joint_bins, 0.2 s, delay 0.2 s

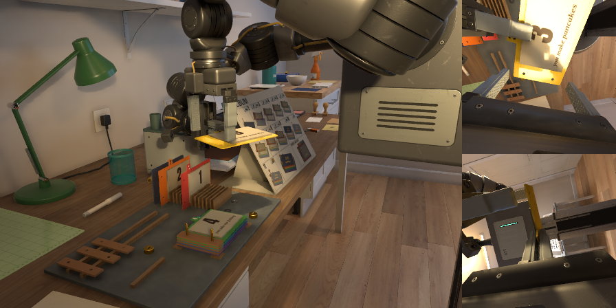R joints 87 -1 -121 61 -51 102 100, 408 20 234, -93 38 0, 0 -1 -100, 5. L joints 120 15 -108 127 -64 18 89, 398 102 258, 0 0 -100, -92 38 0, 110. Torso joints 711. Base. Camera 9 701 422, 48 -83 -29, -87 -49 -2

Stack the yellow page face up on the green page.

128 128 127 127 129 129 128 0 122 126 125 127 128 121 128 255 128 128 128 128
